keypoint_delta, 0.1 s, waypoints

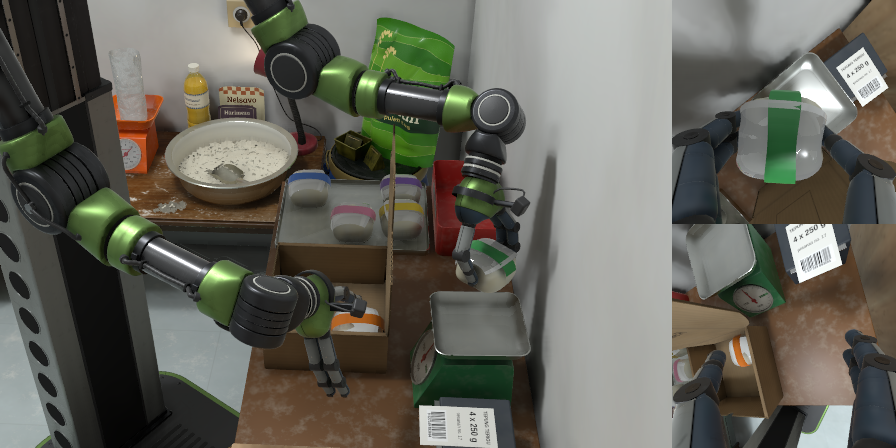R 15 911 931, 41 88 25, -20 35 -91, 126, tips 0 -75 146, 12 74 147, -12 74 147. L 244 873 1068, 20 96 -21, -72 -1 -70, 65, tips 0 41 145, 12 -41 147, -12 -41 147. Base. Camera 1098, 0 60 80, 100 0 0

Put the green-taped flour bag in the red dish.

R501499502499504497498500496i500500500m500500500 L505507616534496503489500503t500492499i500508500m500507499 B500500500
